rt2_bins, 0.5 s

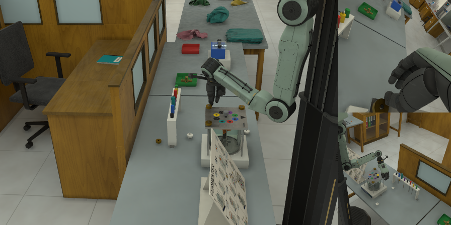R 227 -385 236, 0 0 -100, -62 -78 0, 19, tips 24 43 146, 30 81 150, 8 81 150, -13 49 79. Base. Camera 908 1222 1151, -24 -84 -49, -96 29 -3

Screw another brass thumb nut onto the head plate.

0 144 140 128 128 128 128 180 125 121 129 128 128 128 128 128 128 128 128 128 128 128 128
